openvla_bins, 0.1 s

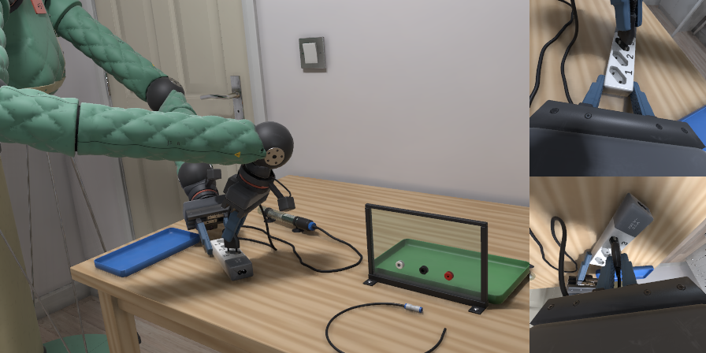R -67 112 1185, -37 81 45, -43 28 -86, 13. L -93 148 1275, 33 71 -62, -94 18 -29, 45. Camera 494, -10 -96 -27

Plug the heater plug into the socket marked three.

129 129 129 129 128 129 0 128 128 128 128 128 128 80
